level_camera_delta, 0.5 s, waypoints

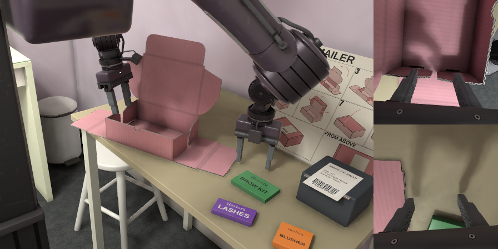R 206 526 804, 0 100 -1, 92 -1 -38, 68. L -177 471 993, 19 98 -8, -45 1 -89, 57. Base. Camera 551, 2 47 88, 100 -5 0

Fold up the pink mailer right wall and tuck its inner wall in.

R488516500500501500500 L496511497499500501502
